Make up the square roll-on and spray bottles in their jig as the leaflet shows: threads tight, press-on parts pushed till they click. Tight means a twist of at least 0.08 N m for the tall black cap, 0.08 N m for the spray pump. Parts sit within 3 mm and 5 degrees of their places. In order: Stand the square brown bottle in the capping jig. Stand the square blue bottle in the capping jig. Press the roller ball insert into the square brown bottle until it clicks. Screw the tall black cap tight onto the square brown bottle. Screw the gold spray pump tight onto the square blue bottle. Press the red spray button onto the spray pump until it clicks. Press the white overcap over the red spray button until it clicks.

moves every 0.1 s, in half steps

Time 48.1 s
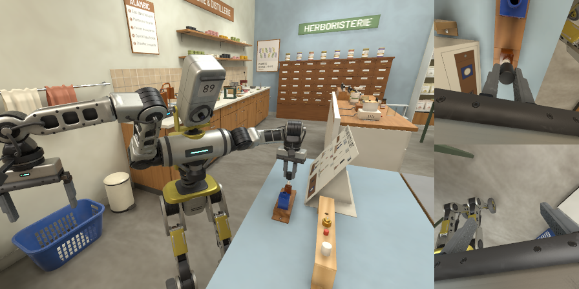C520 R391579355500600500408500462110e451522396 L574611447501600500417501556023e591585511

L501520498
L500522500
L500522500
L501520498
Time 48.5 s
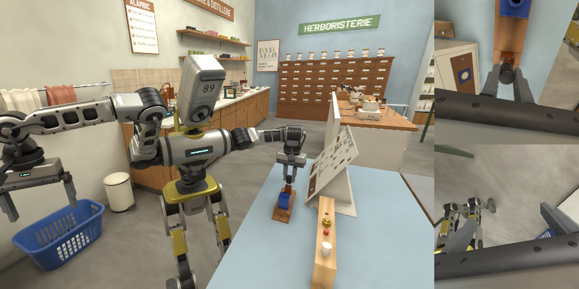C520 R391579355500600500408500462110e451522396 L574616447501600500417501556023e590586513

L500516500
L500512500
hold
L500502500
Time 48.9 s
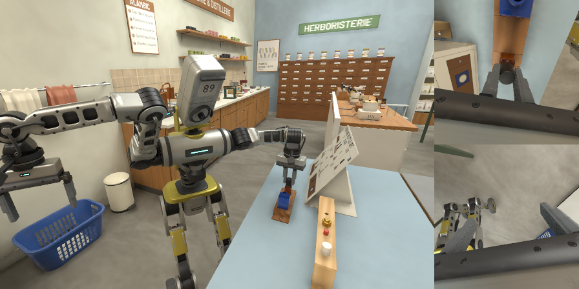C520 R391579355500600500408500462110e451522396 L574619447500600500417500556023e590586513

hold
hold
L500502500500546500500
L500502500500592500500
L500502500500608500500
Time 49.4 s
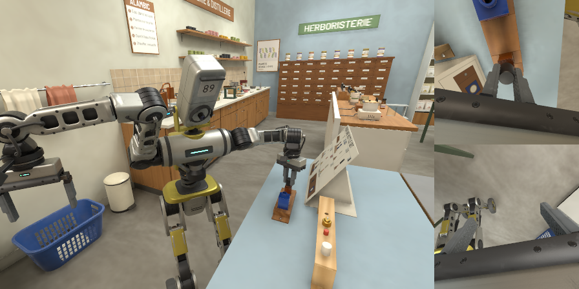C520 R391579355500600500408500462110e451522396 L574619447500600500440500580023e590586514

L500502500500610500500
L501502498500612500500
L501502498500612500500e500500500
L500502500500610500500
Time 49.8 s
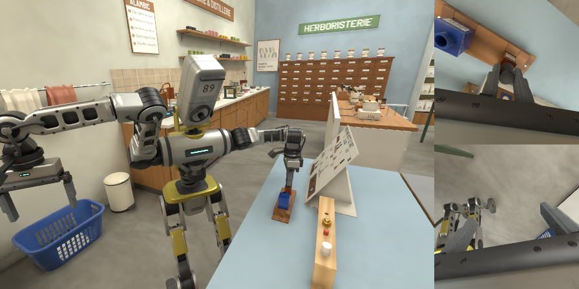C520 R391579355500600500408500462110e451522396 L574619447500600500518500598023e590585514

L500502500500610500500e500506500
L500502500500610500500
L500502500500610500500
L500502500500612500500
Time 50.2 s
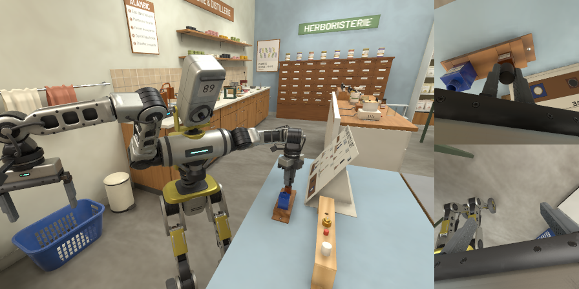C520 R391579355500600500408500462110e451522396 L574619447500600500589500545023e590586514

L500502500500612500500e500504500
L500502500500610500500
L500502500500610500500
L500502500500610500500
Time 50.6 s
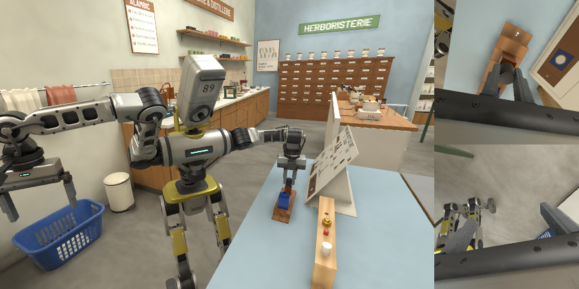C520 R391579355500600500408500462110e451522396 L574619447500600500593500464023e590586514

L501502498500610500500
L501502498498610499500
L500502500498610499500
L500502500500610500500e500506500
